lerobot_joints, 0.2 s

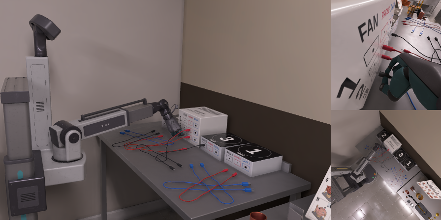R joints -16 96 161 -31 -82 116, 765 107 32, 44 20 -88, 2 -98 -21, 0, tips 17 36 105, 20 59 104, 7 32 69, -8 29 64, -17 31 56. Torso joints 452. Base. Camera -127 -1646 683, 40 89 -24, 92 -40 3
{"j1.pos": -16.1, "j2.pos": 96.5, "j3.pos": 161.0, "j4.pos": -31.3, "j5.pos": -82.3, "j6.pos": 116.4, "grip.pos": 0, "thumb_x.pos": 17.5, "thumb_y.pos": 35.8, "thumb_z.pos": 104.6, "index_x.pos": 20.3, "index_y.pos": 58.6, "index_z.pos": 103.8, "middle_x.pos": 6.8, "middle_y.pos": 32.4, "middle_z.pos": 69.4, "ring_x.pos": -8.2, "ring_y.pos": 28.6, "ring_z.pos": 63.7, "little_x.pos": -17.4, "little_y.pos": 30.9, "little_z.pos": 56.3, "t1.pos": 451.6, "forward.pos": 0.0, "left.pos": 0.0, "turn_left.pos": 0.0}

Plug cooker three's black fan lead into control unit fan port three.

{"j1.pos": -16.0, "j2.pos": 96.5, "j3.pos": 164.0, "j4.pos": -31.0, "j5.pos": -82.2, "j6.pos": 116.6, "grip.pos": 0, "thumb_x.pos": 18.5, "thumb_y.pos": 43.0, "thumb_z.pos": 100.3, "index_x.pos": 20.9, "index_y.pos": 51.0, "index_z.pos": 99.4, "middle_x.pos": 6.8, "middle_y.pos": 32.4, "middle_z.pos": 69.1, "ring_x.pos": -8.0, "ring_y.pos": 28.2, "ring_z.pos": 62.8, "little_x.pos": -16.4, "little_y.pos": 31.0, "little_z.pos": 57.5, "t1.pos": 451.6, "forward.pos": 0.0, "left.pos": 0.0, "turn_left.pos": 0.0}
